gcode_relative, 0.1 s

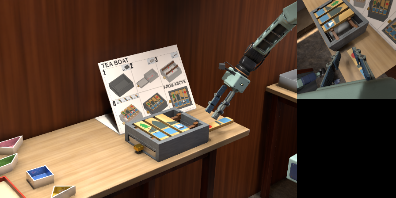R 544 19 97, 24 53 -82, 92 -39 1, 48. Base. Camera -618 1421 943, 68 -61 -40, -67 -75 1

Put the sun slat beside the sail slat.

G91 G1 X3.8 Y-11.6 Z-3.3 A0.6 B-0.2 C4.1 S47.9
